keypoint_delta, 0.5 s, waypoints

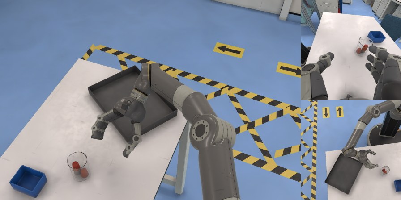R -145 1069 731, -50 54 -68, -84 -10 54, 102, tips 0 -64 176, 30 61 178, 0 61 178, -30 61 178. Camera 1196, -1 75 66, 100 1 0

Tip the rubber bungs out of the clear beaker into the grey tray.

R495576469389442511465456577t500501500i500500500m500500500r500500500
